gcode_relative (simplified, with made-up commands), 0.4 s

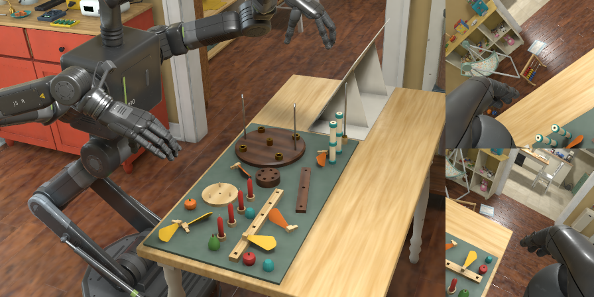R 419 -387 324, 21 23 -95, 98 -1 21, 96, tips 15 -12 123, 21 106 124, 4 106 125, -13 107 122, -28 104 102. L 592 130 396, 0 0 -100, -100 0 0, 96, tips 15 12 123, 21 -106 124, 4 -106 125, -13 -107 122, -28 -104 102. Base. Camera 1084 -1247 955, -42 74 -52, 89 45 -8

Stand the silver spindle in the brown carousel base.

T1 G91 G1 X10.4 Y49.2 Z-34.7 A4.4 B-5.6 C9.8 S96.0
